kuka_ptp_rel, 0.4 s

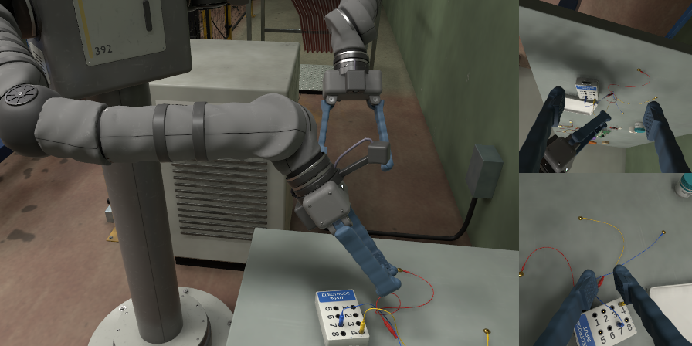R joints 76 7 -79 61 -147 66 -8, 776 56 100, 61 27 -75, 66 -70 29, 21. L joints 95 59 -101 115 -120 52 -169, 593 184 150, 51 -40 -76, 63 78 1, 98. Camera 1034 -351 553, -68 51 -53, 60 80 -1

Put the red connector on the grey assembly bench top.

R: PTP_REL {A1 2.90, A2 -4.36, A3 -6.25, A4 -6.39, A5 1.85, A6 0.01, A7 18.40}
R: GRIP(17.9)
L: PTP_REL {A1 0.55, A2 1.14, A3 -0.03, A4 0.55, A5 0.69, A6 0.59, A7 -1.12}
L: GRIP(101.1)
